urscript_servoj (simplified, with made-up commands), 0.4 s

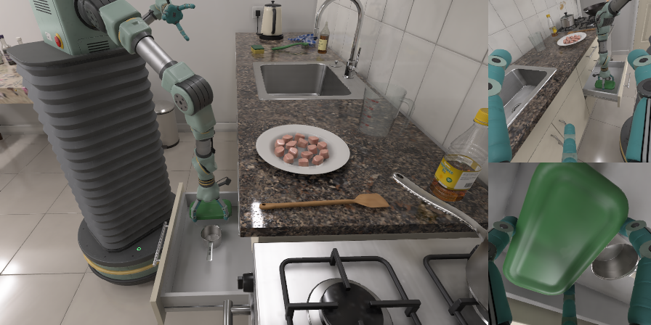R joints 15 62 -97 75 -152 17 10, 134 -503 555, 1 -2 -100, -68 -73 1, 124, tips 0 -72 147, 59 33 148, -60 34 147. L joints 50 26 -29 90 -90 98 -161, 478 31 1153, -26 -95 -16, -95 21 24, 142, tips 0 82 147, 71 -41 147, -71 -41 147. Torso joints 432. Camera -366 -1159 1377, 59 56 -58, 69 -73 0
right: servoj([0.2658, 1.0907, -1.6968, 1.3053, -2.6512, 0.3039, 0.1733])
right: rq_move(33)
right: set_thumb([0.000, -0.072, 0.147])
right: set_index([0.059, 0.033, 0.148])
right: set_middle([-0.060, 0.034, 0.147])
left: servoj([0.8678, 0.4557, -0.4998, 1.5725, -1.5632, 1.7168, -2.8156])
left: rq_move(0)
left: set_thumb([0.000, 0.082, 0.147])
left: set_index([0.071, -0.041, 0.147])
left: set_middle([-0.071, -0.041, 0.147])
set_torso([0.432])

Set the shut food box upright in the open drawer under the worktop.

right: servoj([0.2609, 1.0758, -1.6944, 1.2798, -2.6416, 0.2932, 0.1680])
right: rq_move(60)
right: set_thumb([0.000, -0.059, 0.149])
right: set_index([0.044, 0.022, 0.149])
right: set_middle([-0.045, 0.023, 0.149])
